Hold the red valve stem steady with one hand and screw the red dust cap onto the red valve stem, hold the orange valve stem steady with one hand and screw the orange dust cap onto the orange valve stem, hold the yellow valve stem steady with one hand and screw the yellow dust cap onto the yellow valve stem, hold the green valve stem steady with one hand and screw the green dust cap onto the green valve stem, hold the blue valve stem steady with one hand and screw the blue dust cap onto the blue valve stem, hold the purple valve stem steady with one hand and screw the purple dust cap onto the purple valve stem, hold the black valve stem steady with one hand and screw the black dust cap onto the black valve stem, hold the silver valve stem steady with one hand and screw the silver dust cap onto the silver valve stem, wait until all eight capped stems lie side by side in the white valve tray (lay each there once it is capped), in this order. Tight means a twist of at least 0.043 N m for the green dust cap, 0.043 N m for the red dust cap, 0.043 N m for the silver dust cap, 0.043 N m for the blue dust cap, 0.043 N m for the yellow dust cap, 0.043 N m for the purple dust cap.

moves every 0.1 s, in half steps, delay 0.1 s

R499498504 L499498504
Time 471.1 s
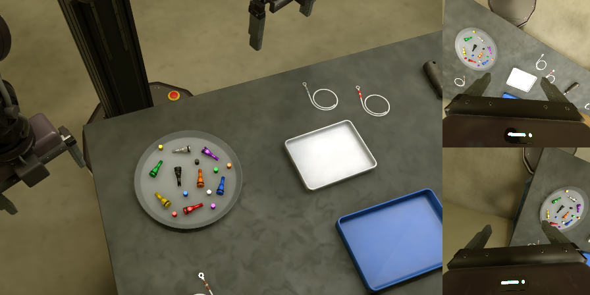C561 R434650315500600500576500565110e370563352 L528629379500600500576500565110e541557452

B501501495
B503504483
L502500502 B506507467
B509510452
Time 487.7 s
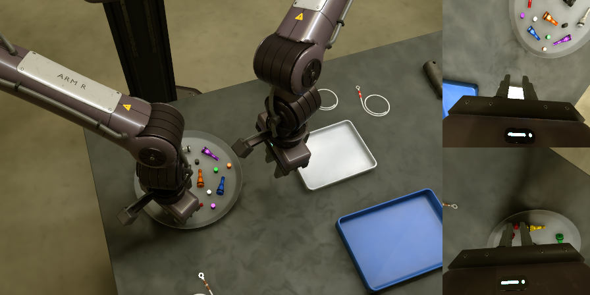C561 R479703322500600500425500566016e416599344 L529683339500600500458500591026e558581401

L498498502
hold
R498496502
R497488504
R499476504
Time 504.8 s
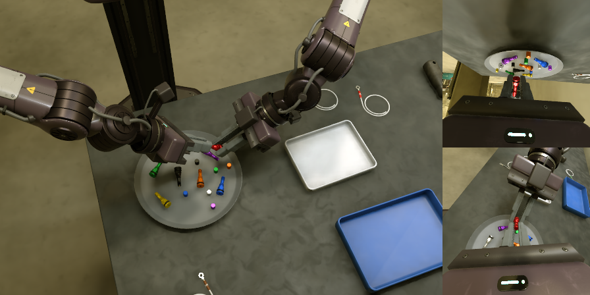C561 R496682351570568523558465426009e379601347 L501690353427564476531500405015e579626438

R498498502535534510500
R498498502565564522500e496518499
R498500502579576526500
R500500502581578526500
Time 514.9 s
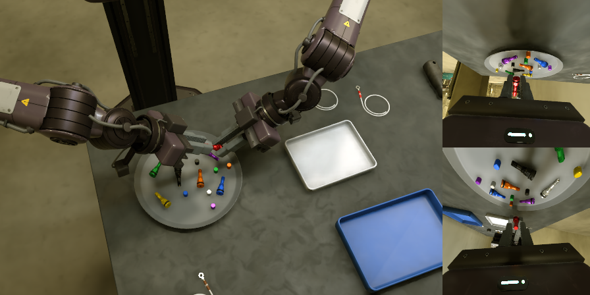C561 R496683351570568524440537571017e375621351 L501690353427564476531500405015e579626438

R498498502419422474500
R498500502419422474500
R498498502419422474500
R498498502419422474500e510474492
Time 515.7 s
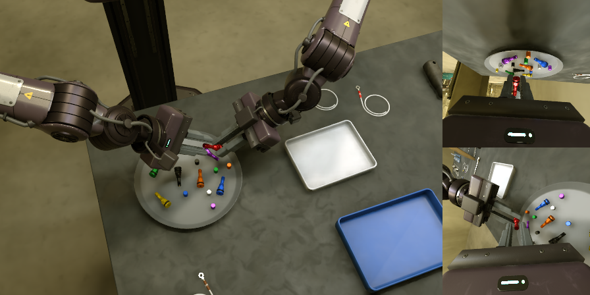C561 R496683351570568523475553419017e377610348 L501690353427564476531500405015e579626438

R498500502419422474500
R498498502420422472500
R499498504419422474500
R500498502425428477483
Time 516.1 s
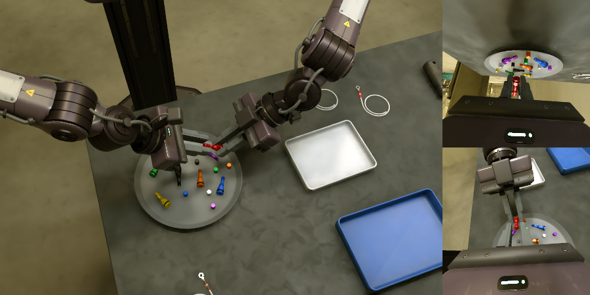C561 R496683351570568523537494407017e379603347 L501690353427564476531500405015e579626438

R498498500454454484500e511478496
hold
R498500502498498500500
R498500502506506503500
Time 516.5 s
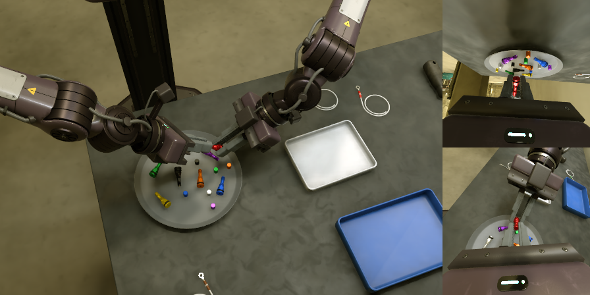C561 R496683351570567524558466426009e380600347 L501690353427564476531500405015e579626438

R500498502534534512500
R500498502565564522500
R498498502577576524500
R498498502581578526500
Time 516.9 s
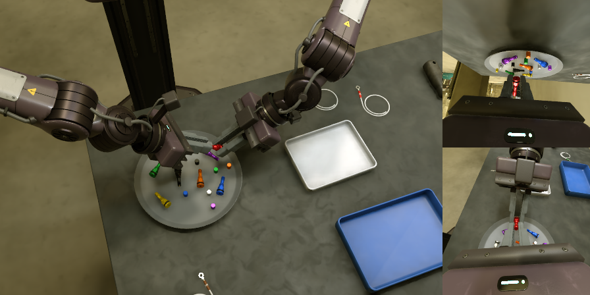C561 R496683351570568524532500405009e378605347 L501690353427564476531500405015e579626438

R498500502581578526500
R500500502581580526500
R497500504581580526500e500522502
R497498504581578526500
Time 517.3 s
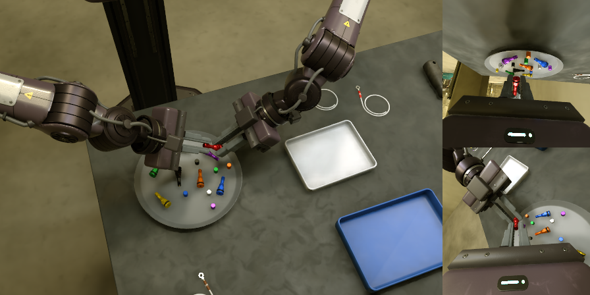C561 R496683351570568523469558424009e376611348 L501690353427564476531500405015e579626438

R499498504581578526500
R499500504581578526500
R500498502581578526500
R500498502583576525500
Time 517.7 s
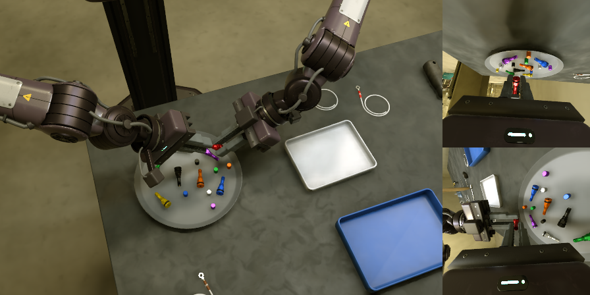C561 R496683351570568523430572500009e375618350 L501690353427564476531500405015e579626438

R499498504583578525500e501522504
R499498504581578526500
R499498504581576526500
R499498504581578526500
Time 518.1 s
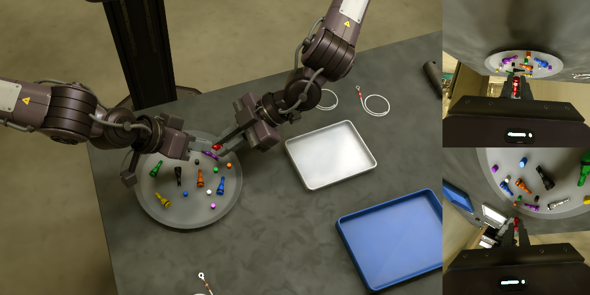C561 R496683351570568523444532576009e375623351 L501690353427564476531500405015e579626438

R500498502581578526500
R500498502581578524500e505522505
R500498502581578524500
R499498504581578524500
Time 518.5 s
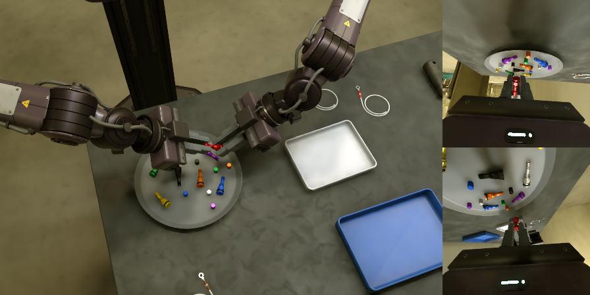C561 R496683351570568523499469595009e375628353 L501690353427564476531500405015e579626438

R499498504581578524500
R500498502581578524500
R500498502583578525500e507518505
R500498502577572524515
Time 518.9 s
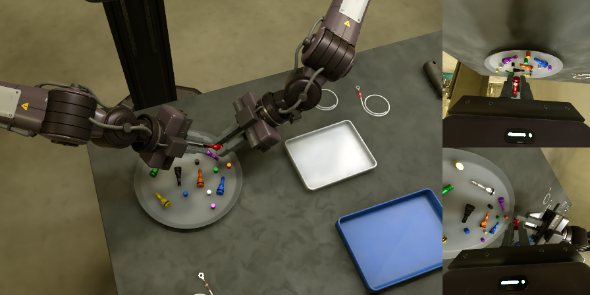C561 R496683351570568523556429543009e375634355 L501690353427564476531500405015e579626438

R498498502546544514508
R498500502515514505500
hold
hold
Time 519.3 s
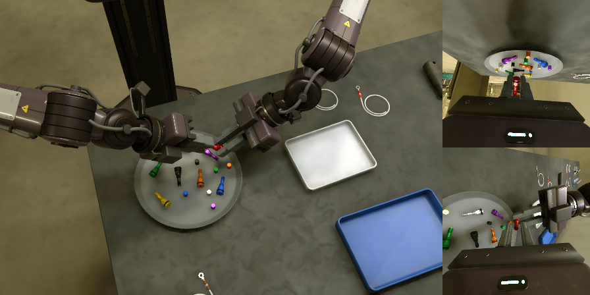C561 R496683351570568523569428504024e376635356 L501690353427564476531500405015e579626438

hold
hold
hold
R500498502466468488500
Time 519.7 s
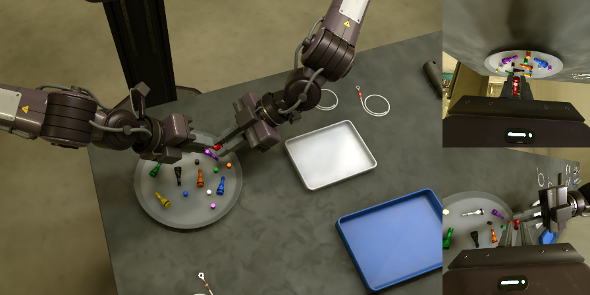C561 R496683351570568524569428505017e376635356 L501690353427564476531500405015e579626438

R500498502431434476500
R498498502419422474500
R498498502417422473500
R500498502417422473500e500472488
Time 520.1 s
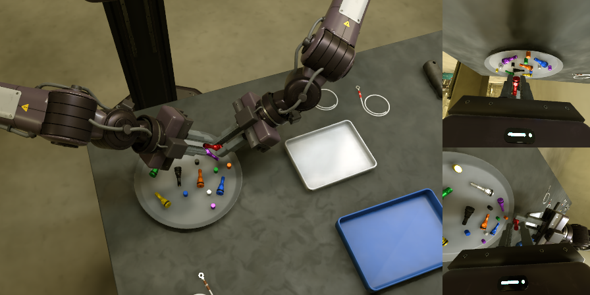C561 R496683351570567523532441574017e375631354 L501690353427564476531500405015e579626438

R498498502419422474500
R498498502419420474500
R498500502419422474500
R500498502419422474500
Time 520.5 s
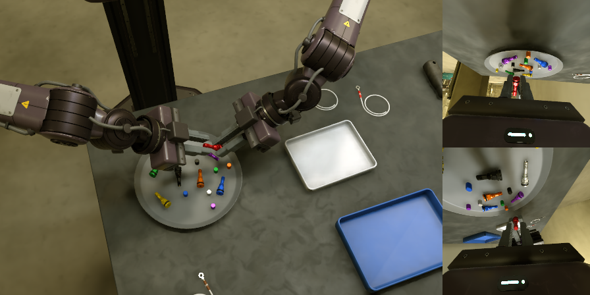C561 R496683351570568524470498595017e375626352 L501690353427564476531500405015e579626438

R500498502417422473500e502470490
R500498502417422473500
R498498502419422474500
R498498502419422474500
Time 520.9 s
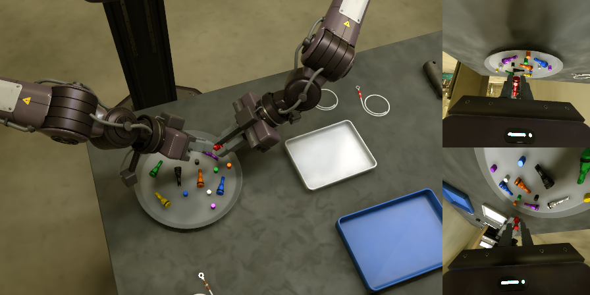C561 R496683351570568524430556545017e375620350 L501690353427564476531500405015e579626438

R498498502419422474500
R498498502419422474500
R500498502419422474500e510470492
R500500502417422473500
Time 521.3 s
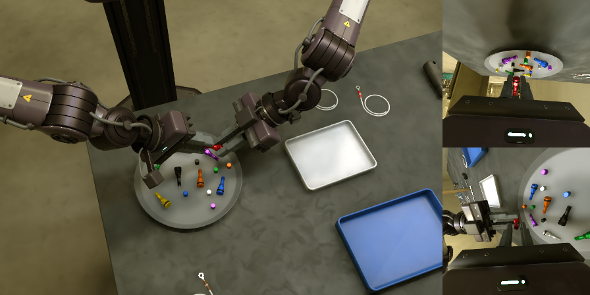C561 R496683351570568523443572461017e376614349 L501690353427564476531500405015e579626438

R500500502417422473500
R498498502419422474500
R498498502419420474500
R498498502419422474500e511472494
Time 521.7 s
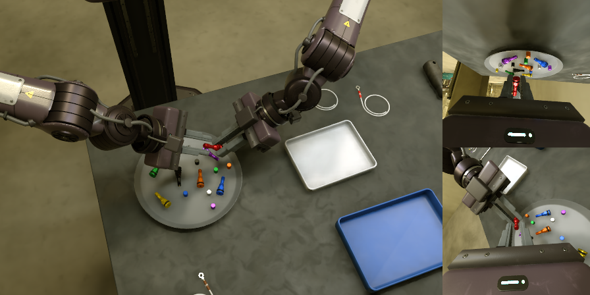C561 R496683352570568523499534406017e377608348 L501690353427564476531500405015e579626438

R498498502419422474500
R500498502419422474500
R500498502425426475483
R498498502454454484500e511478496
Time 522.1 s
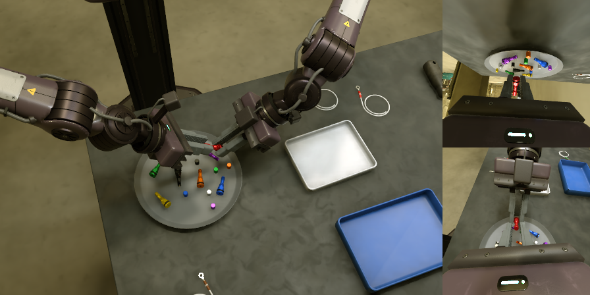C561 R496683352570568523554472421017e379602347 L501690353427564476531500405015e579626438

hold
R498500502
hold
hold
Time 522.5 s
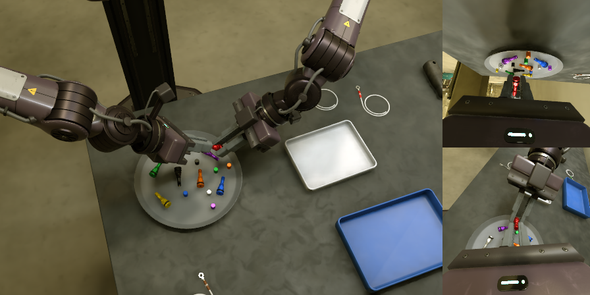C561 R496683351570567524558466426009e380601347 L501690353427564476531500405015e579626438

R500498502506506503500
R500498502534534512500
R500500502565564522500
R498500502577576524500
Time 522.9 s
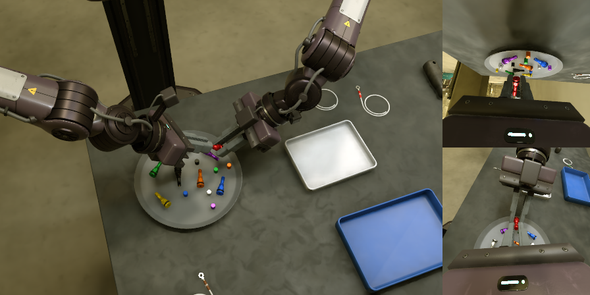C561 R496683351570568523538492408009e379604347 L501690353427564476531500405015e579626438

R498500502581578524500
R498500502581578526500
R498500502581578526500
R499500504581578526500e500524502
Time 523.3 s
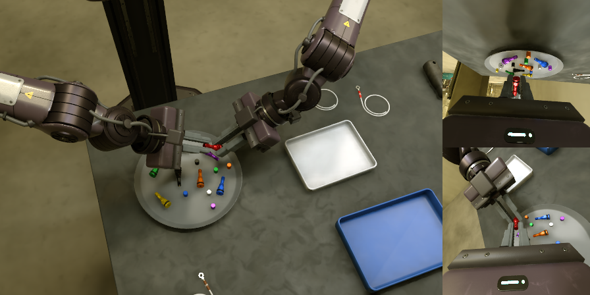C561 R496683351570567523477552418009e376611348 L501690353427564476531500405015e579626438

R499500504581578526500
R499498504581578526500
R499498504583578527500
R499500504583578527500
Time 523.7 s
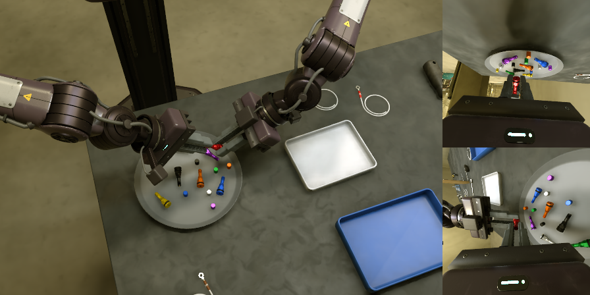C561 R496683351570568523432573489009e375616349 L501690353427564476531500405015e579626438

R499500504581578524500e499520504
R500498502581578524500
R500498502581576526500
R499498504581576526500
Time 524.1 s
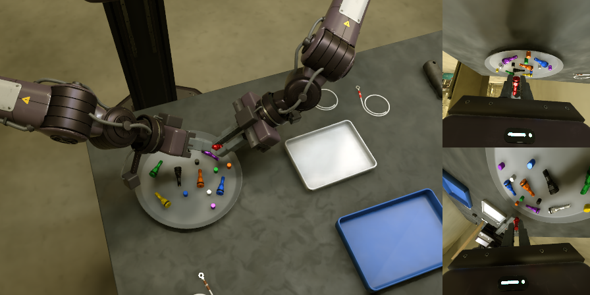C561 R496683351570568523439540569009e375621351 L501690353427564476531500405015e579626438

R499500504583578525500
R499500504583578525500
R500498502581578526500
R500498502581578526500e505518505
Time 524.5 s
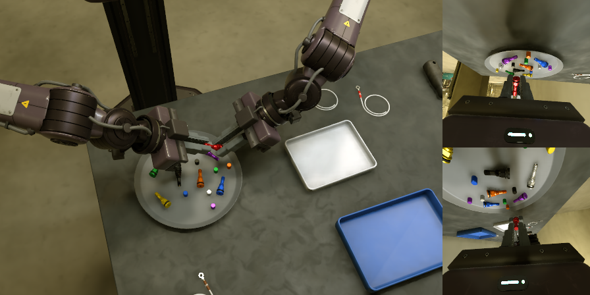C561 R496683351570568523491476597009e375628353 L501690353427564476531500405015e579626438

R502498502581578524500
R500498502581578524500
R499498504583578525500
R500500502581578524500
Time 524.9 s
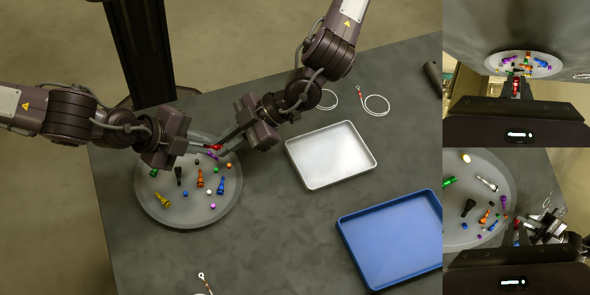C561 R496683351570568523550431552009e375633355 L501690353427564476531500405015e579626438

R500500502575572523514e507518505
R500498502546544514508
R500498502515514505500
hold
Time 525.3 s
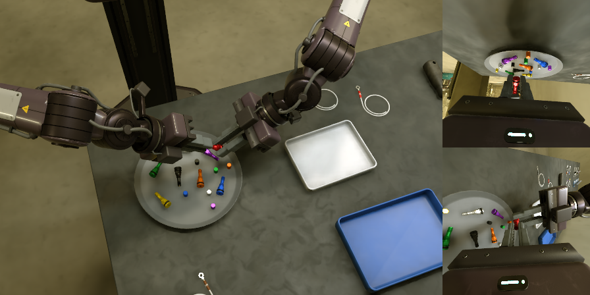C561 R496683352570568523569428505022e376635356 L501690353427564476531500405015e579626438

R498500502494494497500
R498500502466466488500
R498498500435438478500
R498496500421424474500
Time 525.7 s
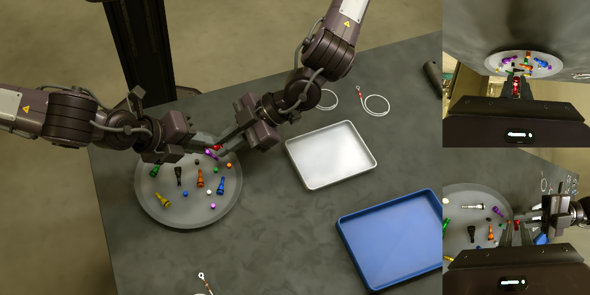C561 R496683351570568523557428540017e375634355 L501690353427564476531500405015e579626438

R498498502419422474500
R500498502417422473500e500472488
R498500502417422473500
R498498502419422474500
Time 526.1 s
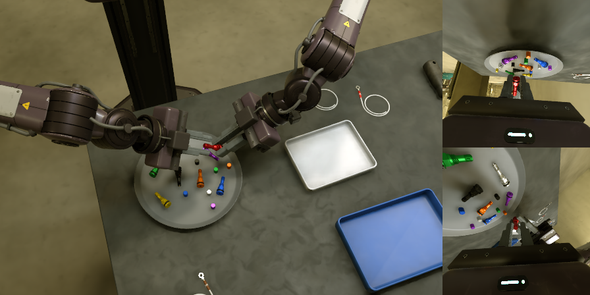C561 R496683351570568523501467594017e375628353 L501690353427564476531500405015e579626438

R497498504419422474500
R498498502417420473500
R500500502417422473500e506472489
R500498502419422474500
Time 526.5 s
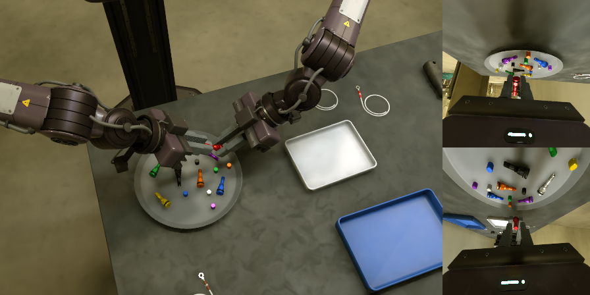C561 R496683351570568523445530578017e375623351 L501690353427564476531500405015e579626438

R498498502419422474500
R498498502419422474500
R498498502417422473500
R500498502417422473500
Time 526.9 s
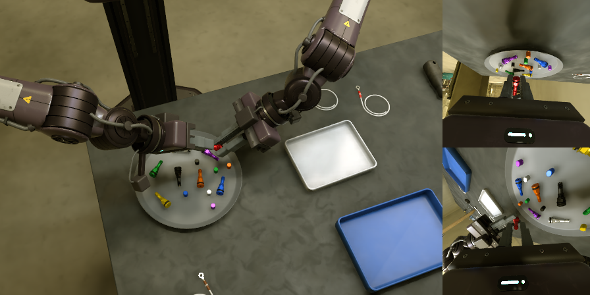C561 R496683352570568523430571503017e375617350 L501690353427564476531500405015e579626438

R500500502419422474500e510470492
R500498502419420474500
R498498500419422474500
R498500502419422474500
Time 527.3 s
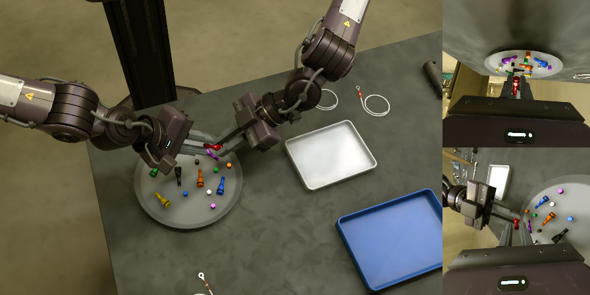C561 R496683351570568523468559426017e377611348 L501690353427564476531500405015e579626438

R498498502419422474500
R498498502419422474500
R500498502417422473500e513470494
R500498502417420473500
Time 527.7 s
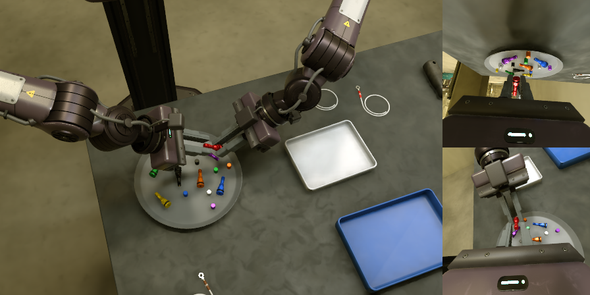C561 R496683351570568523530502404017e378605347 L501690353427564476531500405015e579626438

R498498502419420474500
R498498502421422474500
R498498502425428475483e517470497
R500500502454456484500
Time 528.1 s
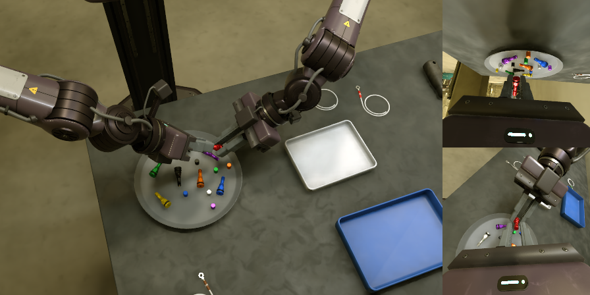C561 R496683352570568523569445453017e381598346 L501690353427564476531500405015e579626438

R500500502485486495500
R498498502498498500500
hold
hold
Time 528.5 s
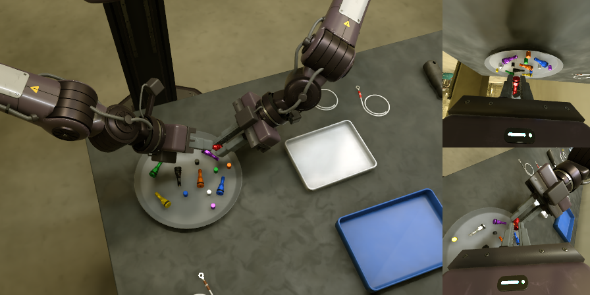C561 R496683352570568523571441461009e382597346 L501690353427564476531500405015e579626438

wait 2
R500498502535534510500
R500498502569568522500
R498498502581576526500
R498498502581578526500
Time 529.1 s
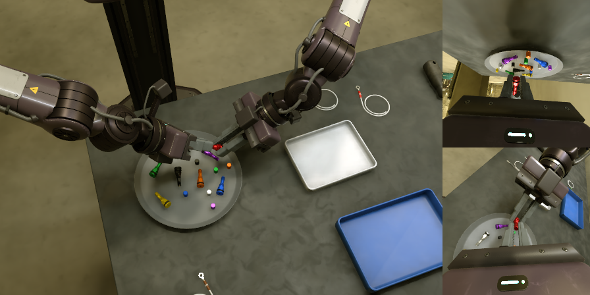C561 R496683352570568523557468424009e380602347 L501690353427564476531500405015e579626438

R498500502581580526500
R498498502581578524500e493524503
R498498502581578524500
R498500502581578526500
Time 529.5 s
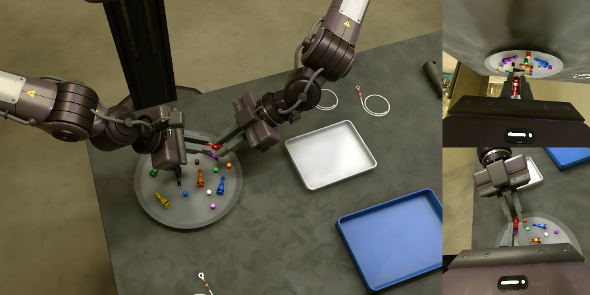C561 R496683351570567523501532405009e377608348 L501690353427564476531500405015e579626438

R497500504581578526500
R498498502581578526500
R497498504583578527500 L500498502
R497498504581578526500
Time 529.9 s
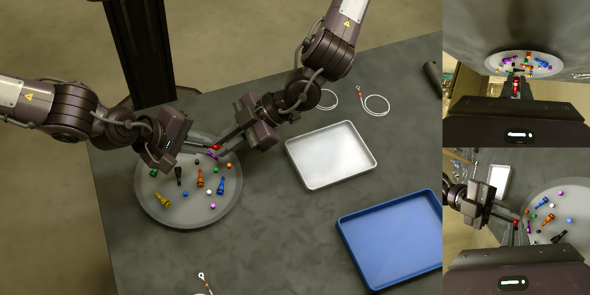C561 R496683351570568523444572458009e376615349 L501690353427564476531500405015e579626438

R500498502581578526500e499524504
R500498502583578525500
R500498502581576524500
R498498502581578526500e501520504
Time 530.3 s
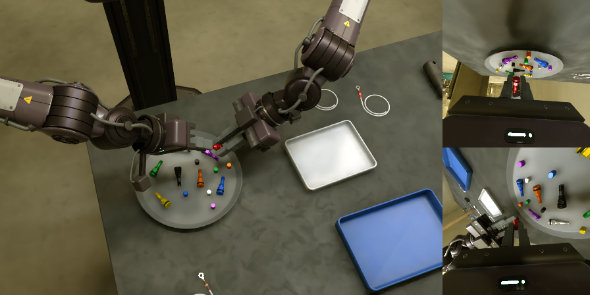C561 R496683351570568523430558542009e375621351 L501690353427564476531500405015e579626438

R497498504581578526500
R499498504581578526500
R500498502583578527500
R500498502583578525500
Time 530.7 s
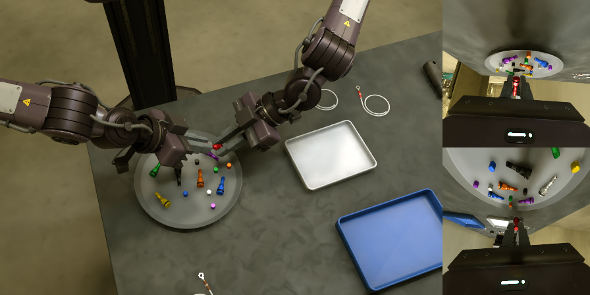C561 R496683352570568523468501595009e375627352 L501690353427564476531500405015e579626438

R498498502581578524500e503520507
R498498502581578526500
R498498502581578526500
R498498502581578526500
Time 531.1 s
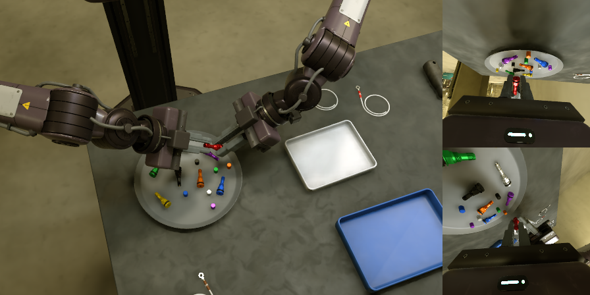C561 R496683352570568523530443577009e375632354 L501690353427564476531500405015e579626438

R500498502581578524500
R500498502577574524500e505518507
R498498502548546515500
R498498500515516505500
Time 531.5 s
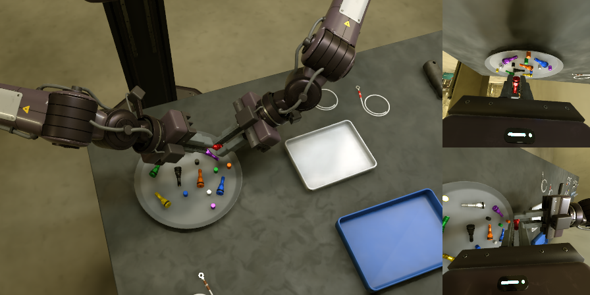C561 R496683352570568523568427508009e376636356 L501690353427564476531500405015e579626438

hold
hold
R498498502500500500514
R498498502500500500511
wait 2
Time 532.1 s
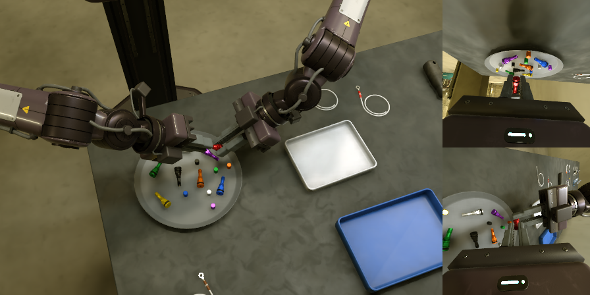C561 R496683351570568523569428505009e376636356 L501690353427564476531500405015e579626438

hold
hold
R496496501
R492492501
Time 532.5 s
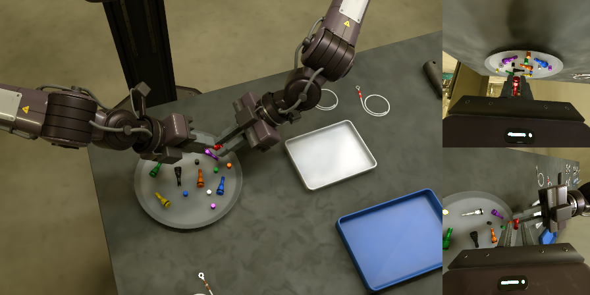C561 R496683351570568523569428504020e376636356 L501690353427564476531500405015e579626438

R484486497
R478480496
R482482497496496501500 L504498501497504495500
R492492497487488504500 L514500499492510488500
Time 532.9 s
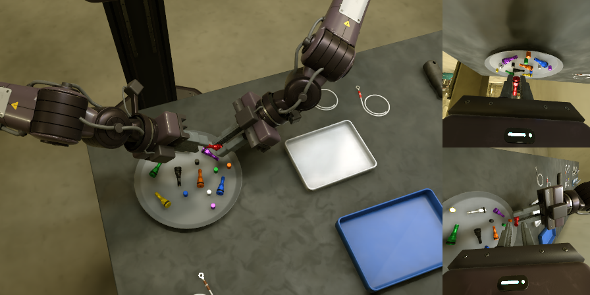C561 R492679350569568523569428506020e373633356 L501690353428565476530499405015e579626438

R504506499472476507500 L532500493484522475500
R512516500457458513500 L555502489477540459500
R516522501446442519500 L573502487471558448500
R520526500439428524500 L586502485470572440500e489446435
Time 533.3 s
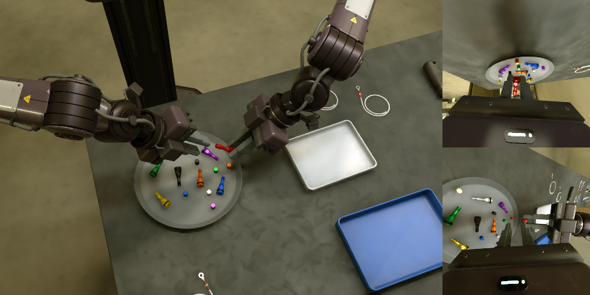C561 R495683350556581520566442548020e383629350 L513691350442580483498478403015e579620431

R520526502440418528500 L594504484474582439500
R520524502446412531500e621434473 L598506483482588440500
R520524502454410530500e627416484 L597510483491586446500e464428418
R520524500462408534500e638394500 L597510483499582451500e457422421
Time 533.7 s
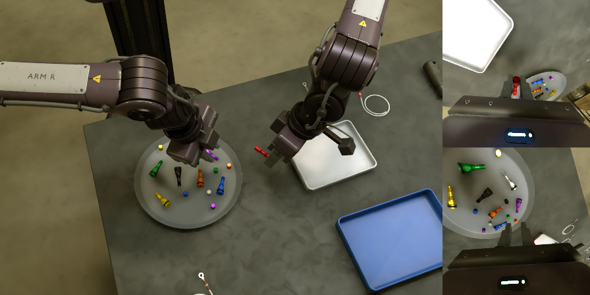C561 R500689350525596510523484596020e409614344 L534693346475597498430481431015e574606416

R519522497470418531500e634402522 L593508482501568462500e456444439
R519518497481434527500e618428535 L582510484503548474500e465468457
R518516501488454520500e589464536 L563510487503528484500e475488469
R516512501494474509500 L541508489e485502481
